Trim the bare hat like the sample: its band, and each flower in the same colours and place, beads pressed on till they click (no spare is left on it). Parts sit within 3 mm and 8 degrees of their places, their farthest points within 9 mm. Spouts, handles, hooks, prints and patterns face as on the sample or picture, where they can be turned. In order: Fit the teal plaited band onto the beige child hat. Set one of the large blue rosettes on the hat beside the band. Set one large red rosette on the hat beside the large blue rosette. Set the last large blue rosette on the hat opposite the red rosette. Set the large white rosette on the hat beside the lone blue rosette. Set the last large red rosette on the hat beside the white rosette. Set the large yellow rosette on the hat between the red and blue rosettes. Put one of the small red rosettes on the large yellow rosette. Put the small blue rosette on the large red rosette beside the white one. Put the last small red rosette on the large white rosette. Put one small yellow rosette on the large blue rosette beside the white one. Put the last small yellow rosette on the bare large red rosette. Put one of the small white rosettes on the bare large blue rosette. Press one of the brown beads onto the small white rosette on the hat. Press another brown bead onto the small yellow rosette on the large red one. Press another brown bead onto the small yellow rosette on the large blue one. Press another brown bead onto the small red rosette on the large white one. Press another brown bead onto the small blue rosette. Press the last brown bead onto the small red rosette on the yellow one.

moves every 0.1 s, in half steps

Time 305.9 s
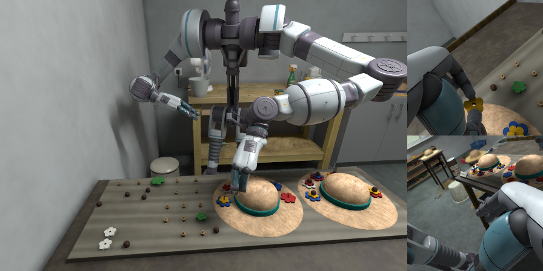C524 R478583509557562554565505425119t521486652i530630654m506630655e406571607 L527604380485599498526506596010t524464633i526421635m509446590e651532433

L610500526502498500500e591464560
L610502528e589462562
L610502528502498500500e585458564
L610502528
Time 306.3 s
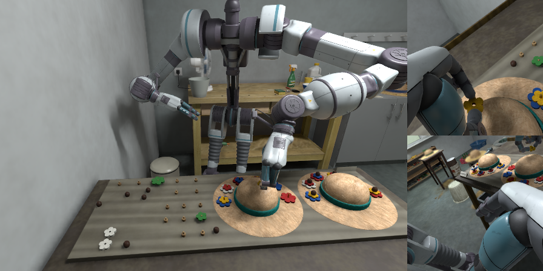C524 R478583509557562554566505425119t521486652i530630654m506630655e407571607 L549605386485599498525505597010t524464633i526421635m509446590e669524446

L610506524500498500500
L608518524
L600538525500498500500
L586554520
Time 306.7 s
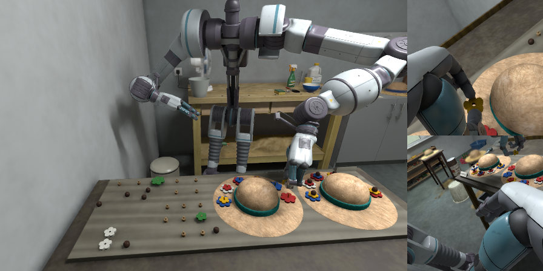C524 R478583509557562554566505425119t521486652i530630654m506630655e406571607 L570609391485599497524506597010t524464633i526421635m509446590e683516460

L559568514502498500500
L532566506
L510542501500498500500
L502516500
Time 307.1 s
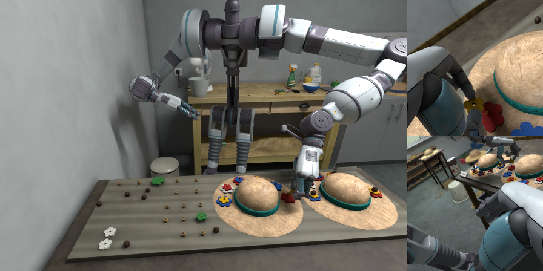C524 R478583509557562554566505425119t521486652i530630654m506630655e406571607 L576620392485599498523505597010t524464633i526421635m509446590e685517464

hold
hold
L495504508507504510500
L489508517513508519500
